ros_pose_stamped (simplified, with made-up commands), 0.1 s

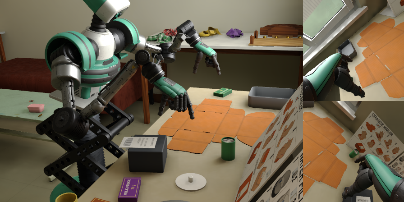R 538 -257 872, 0 0 -100, 100 0 0, 70, tips 15 -11 123, 15 103 124, 6 43 74, -10 40 68, -21 39 60. L 521 211 895, 0 0 -100, -100 0 0, 69, tips 15 11 123, 15 -102 124, 6 -43 74, -10 -40 66, -22 -39 60. Base. Camera 911 -1264 1311, -39 85 -34, 92 40 -6
right_pose: {position: {x: 0.5379, y: -0.2568, z: 0.8722}, orientation: {x: -0.706, y: -0.708, z: 0.001, w: 0.000}}
right_gripper: {position: 0.0697}
right_thumb: {thumb_x: 0.0152, thumb_y: -0.0115, thumb_z: 0.1232}
right_index: {index_x: 0.0152, index_y: 0.1031, index_z: 0.1243}
right_middle: {middle_x: 0.0062, middle_y: 0.0434, middle_z: 0.0743}
right_ring: {ring_x: -0.0097, ring_y: 0.0399, ring_z: 0.0679}
right_little: {little_x: -0.0212, little_y: 0.0390, little_z: 0.0602}
left_pose: {position: {x: 0.5213, y: 0.2105, z: 0.8946}, orientation: {x: 0.706, y: -0.708, z: 0.000, w: 0.000}}
left_gripper: {position: 0.0693}
left_thumb: {thumb_x: 0.0152, thumb_y: 0.0115, thumb_z: 0.1232}
left_index: {index_x: 0.0152, index_y: -0.1024, index_z: 0.1244}
left_middle: {middle_x: 0.0060, middle_y: -0.0432, middle_z: 0.0741}
left_ring: {ring_x: -0.0097, ring_y: -0.0400, ring_z: 0.0657}
left_little: {little_x: -0.0216, little_y: -0.0388, little_z: 0.0598}
base: {forward: 0.0000, left: 0.0000, turn_left: 0.000}

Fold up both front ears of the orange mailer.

right_pose: {position: {x: 0.5332, y: -0.2509, z: 0.8697}, orientation: {x: -0.676, y: -0.737, z: -0.003, w: -0.001}}
right_gripper: {position: 0.0518}
right_thumb: {thumb_x: 0.0152, thumb_y: 0.0011, thumb_z: 0.1247}
right_index: {index_x: 0.0152, index_y: 0.0871, index_z: 0.1209}
right_middle: {middle_x: 0.0061, middle_y: 0.0432, middle_z: 0.0741}
right_ring: {ring_x: -0.0099, ring_y: 0.0404, ring_z: 0.0665}
right_little: {little_x: -0.0208, little_y: 0.0386, little_z: 0.0606}
left_pose: {position: {x: 0.5178, y: 0.2073, z: 0.8909}, orientation: {x: 0.676, y: -0.737, z: 0.004, w: 0.000}}
left_gripper: {position: 0.0515}
left_thumb: {thumb_x: 0.0152, thumb_y: -0.0012, thumb_z: 0.1242}
left_index: {index_x: 0.0152, index_y: -0.0866, index_z: 0.1199}
left_middle: {middle_x: 0.0060, middle_y: -0.0432, middle_z: 0.0740}
left_ring: {ring_x: -0.0097, ring_y: -0.0403, ring_z: 0.0657}
left_little: {little_x: -0.0214, little_y: -0.0388, little_z: 0.0597}
base: {forward: 0.0002, left: 0.0000, turn_left: 0.000}
